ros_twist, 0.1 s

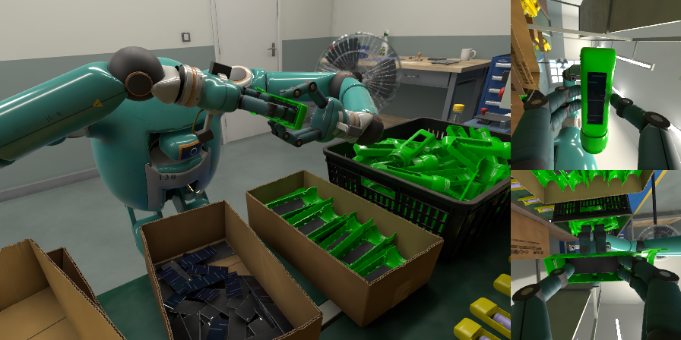R 498 68 356, 10 93 -34, -99 11 1, 63, tips 0 -40 145, 12 40 147, -12 40 147. L 502 83 350, -9 -94 33, 3 33 94, 36, tips 0 27 144, 12 -26 146, -12 -26 146. Camera 925 -258 486, -76 49 -42, 56 83 -4

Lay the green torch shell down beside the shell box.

right_twist: {linear: {x: 0.000, y: 0.000, z: 0.000}, angular: {x: 0.00, y: 0.00, z: 0.00}}
right_gripper: {position: 0.056}
right_thumb: {thumb_x: 0.000, thumb_y: -0.014, thumb_z: -0.002}
right_index: {index_x: 0.000, index_y: 0.000, index_z: 0.000}
right_middle: {middle_x: 0.000, middle_y: 0.010, middle_z: 0.001}
left_twist: {linear: {x: 0.000, y: 0.000, z: 0.000}, angular: {x: 0.00, y: 0.00, z: 0.00}}
left_gripper: {position: 0.022}
left_thumb: {thumb_x: 0.000, thumb_y: 0.000, thumb_z: 0.000}
left_index: {index_x: 0.000, index_y: 0.000, index_z: 0.000}
left_middle: {middle_x: 0.000, middle_y: 0.000, middle_z: 0.000}
